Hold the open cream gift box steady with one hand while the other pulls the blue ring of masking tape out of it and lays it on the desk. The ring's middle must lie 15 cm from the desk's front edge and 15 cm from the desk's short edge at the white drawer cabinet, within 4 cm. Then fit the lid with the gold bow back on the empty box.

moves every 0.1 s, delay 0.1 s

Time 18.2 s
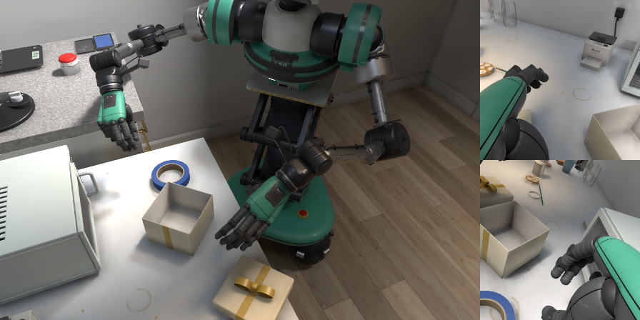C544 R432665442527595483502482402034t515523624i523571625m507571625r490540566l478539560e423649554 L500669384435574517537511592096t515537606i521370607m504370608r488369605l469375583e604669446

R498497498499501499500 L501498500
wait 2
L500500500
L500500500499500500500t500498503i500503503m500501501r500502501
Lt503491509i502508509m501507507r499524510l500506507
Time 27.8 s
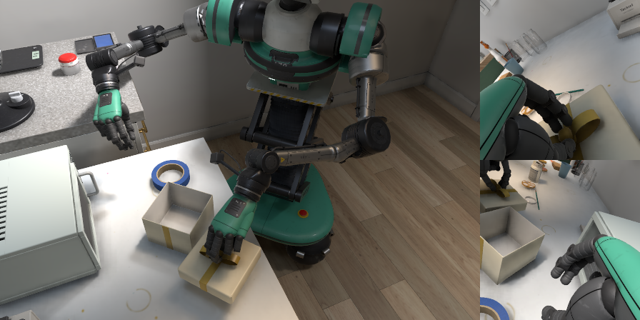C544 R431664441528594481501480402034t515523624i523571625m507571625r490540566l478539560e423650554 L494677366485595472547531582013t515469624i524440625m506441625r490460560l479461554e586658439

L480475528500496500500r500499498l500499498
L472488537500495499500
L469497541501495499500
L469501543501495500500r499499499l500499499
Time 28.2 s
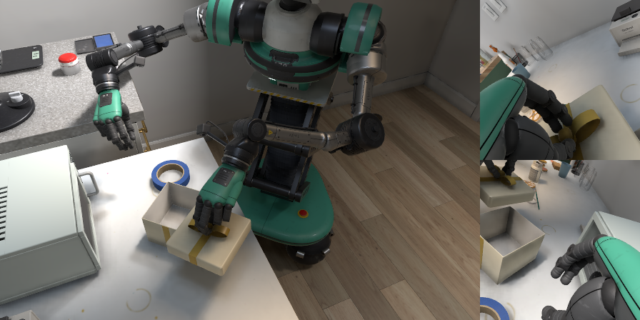C544 R431664441528594481501480402034t515523624i523571625m507571625r490540566l478539560e423650554 L486665376487595472543531585013t515469624i524440625m506441625r490459557l479460552e579655438

L469501543500494500500
L471501540500495500500e472499509
L474500535500495500500r500498499l500499499
L481500526
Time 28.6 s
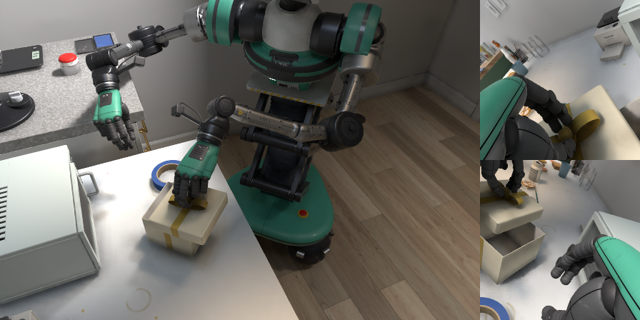C544 R431664441528594481501480402034t515523624i523571625m507571625r490540566l478539560e423650553 L473666394489595471536531588013t515469624i524440625m506441625r490458557l478459551e567656443

L486499518500498500500
L494500509
L498500504
hold
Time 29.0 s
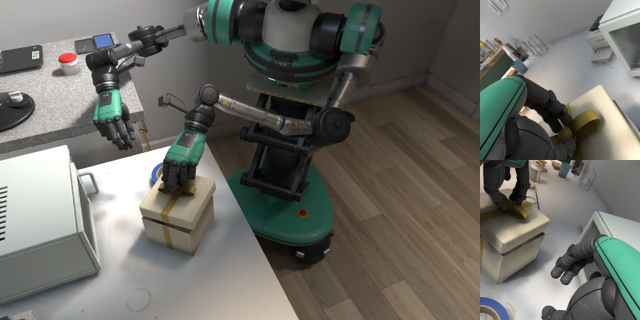C544 R431664441528594481501480402034t515523624i523571625m507571625r490540566l478539560e423650553 L467666402490595470533531589013t515469624i524440625m506441625r490457556l478458550e561656445

hold
L498499502497501499500
L495499505493501499500
L494499506492501499500
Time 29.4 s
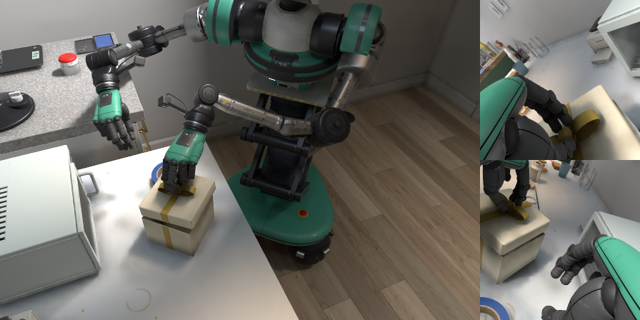C544 R431664441528594481501480402034t515523624i523571625m507571625r490540566l478539560e423650554 L466666402491594468534533588013t515469624i524440625m506441625r490457556l478458550e561656445

L495501505494501499500
L497505502
L500509500
L503508495501500501500
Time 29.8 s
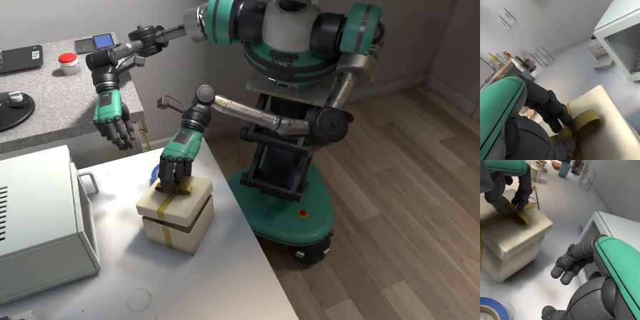C544 R431664441528594481501480402034t515523624i523571625m507571625r490540566l478539560e423650554 L465667403492592461535539585013t515469624i524440625m506441625r490457556l478458550e560656446

L504505491502500501500
L504504491504500502500
L503505494506500503500
L503506495507500503500
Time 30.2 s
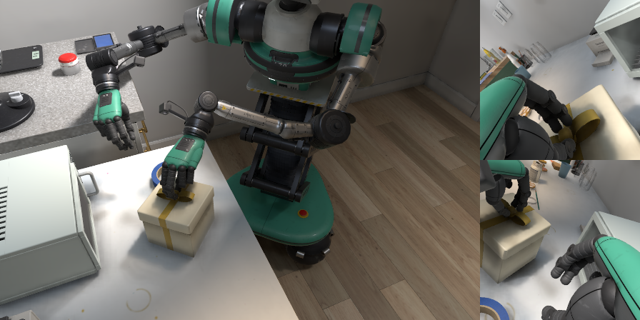C544 R431664441528594481501480402034t515523624i523571625m507571625r490540566l478539560e423650553 L466670400489594466534535587013t515469624i524440625m506441625r490457556l478458550e562658446

L502507496507500503500
L501509498505500502500
L500512500
L500512501
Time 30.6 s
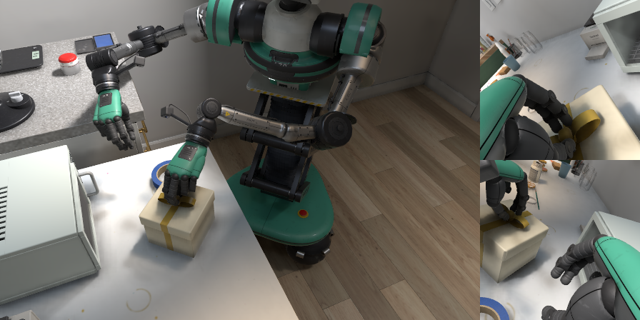C544 R431664441528594481501480402034t515523624i523571625m507571625r490540566l478539560e423650554 L466674400486595473533530589013t515469624i524440625m506441625r490457556l478458550e563659446

L500511501e504502500
L500506501
hold
hold
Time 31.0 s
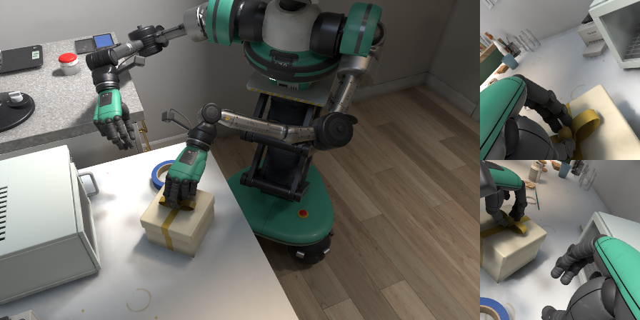C544 R431664442528594481501480402034t515523624i523571625m507571625r490540566l478539560e423650554 L466677400486595473533530589013t515468624i524440626m506441625r490457556l478458550e564660447

hold
L500501500t501493499i499504499m500503499
L500500500t500498500i500501500m500501500
L500499500t500501500i500499500m500499500
L500497500i500499500m500499500
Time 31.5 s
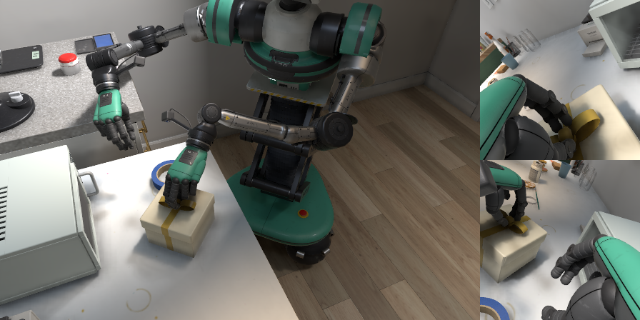C544 R431664441528594481501480402034t515523624i523571625m507571625r490540566l478539560e423650554 L466677400486595473533530589014t515469624i524440626m506440625r490457556l478458550e564660446

L500495500t500502500i500498500m500498500
L500492500t500502500i500497500m500498500
L500485500t500505500i500493500m500493500r500501501l500501501
L501477501t500511500i500488500m500488500r500501502l501503503
